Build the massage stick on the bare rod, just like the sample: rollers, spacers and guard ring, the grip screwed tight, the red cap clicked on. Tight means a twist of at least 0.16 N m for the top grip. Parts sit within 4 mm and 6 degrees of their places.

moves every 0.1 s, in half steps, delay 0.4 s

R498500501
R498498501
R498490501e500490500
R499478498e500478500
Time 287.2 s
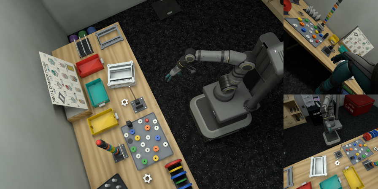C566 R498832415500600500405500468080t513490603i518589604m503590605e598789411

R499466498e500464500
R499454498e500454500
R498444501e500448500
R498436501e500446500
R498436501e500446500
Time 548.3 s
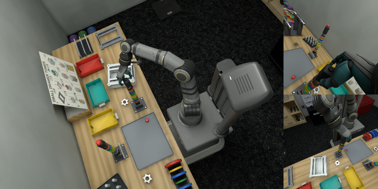C566 R429776387513598485424500435030t513510605i512569606m505537562e509736376

Rt501502499i501494498
Rt501509498i502488497m500500498
Rt502516496i503483495m500500497
Rt501517495i502484495
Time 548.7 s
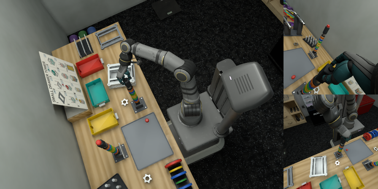C566 R429776388513598485424500435015t512520605i512560606m505537562e509736376

R499500498500510500500t502518495i502483495m500500497
R499498498500530500500
R499498498500560500500t502517496m500500497
R502498499500594500500t502517495
R503502500500620500500e476484283
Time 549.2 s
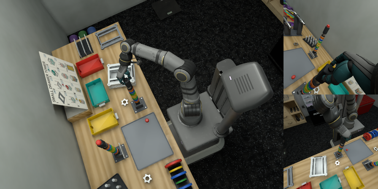C566 R429776388513598485424500435014t513520605i513557605m505537560e509736376

R501502502500638500500m500500498
R502500503501644502500
R504500502503646500500
R504500499503646500500m500500498
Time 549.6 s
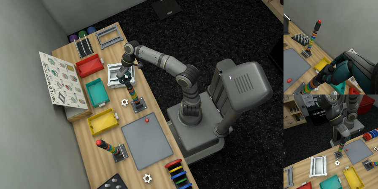C566 R429776387509598483412500452014t512520604i513557606m505537557e511732362

R502500496500646500500
R500500497501646502500
R500500497502646499500
R498500497502646499500
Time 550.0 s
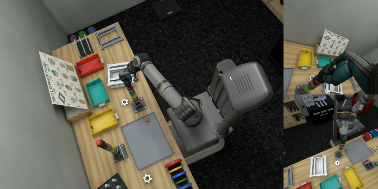C566 R429776387495598481404501529014t512520604i513557606m505537555e503738325

R498500497502646499500
R498500497502640499500e398576542
R498502497502628499500t504516496m500501499e420536556
R499502498500604500500e448500555
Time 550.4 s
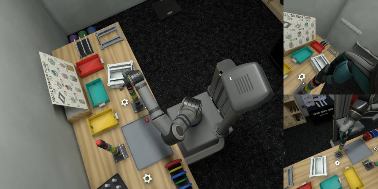C566 R430776387482598491459501591014t512520604i513557606m505537553e488759305

R499500498499576498500
R499500498499546498500e483486531
hold
hold
